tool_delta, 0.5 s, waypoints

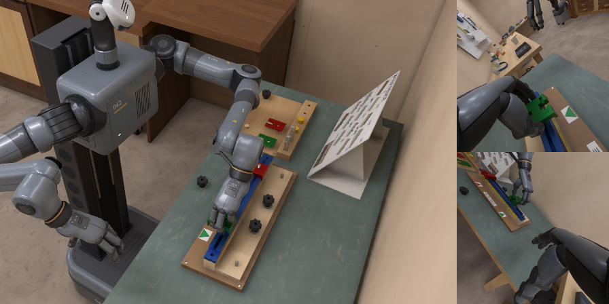R -271 998 664, 0 100 0, 100 0 -9, 96, tips 17 -13 122, 29 106 123, 6 107 125, -18 107 121. L 44 1063 813, -1 100 0, 42 1 91, 44, tips 16 -15 124, 26 -76 125, 6 -76 125, -13 -42 56. Camera 1179, 4 70 71, 100 -6 0

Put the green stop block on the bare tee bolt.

R500500500t500500500i500500500m500500500r500500500 L501500509500500500486t503475495i499513497m500513496r500501500
